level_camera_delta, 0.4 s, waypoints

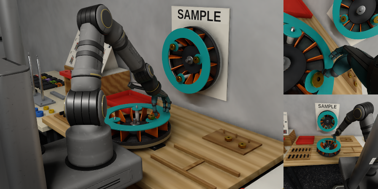R 54 517 1324, 0 100 0, 68 0 73, 44, tips 13 14 104, 18 70 105, 3 71 105. Base. Camera 1430, -1 31 95, 100 4 0

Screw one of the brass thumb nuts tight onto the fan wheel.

R487501476500500500505t498494500i500500500m500500500
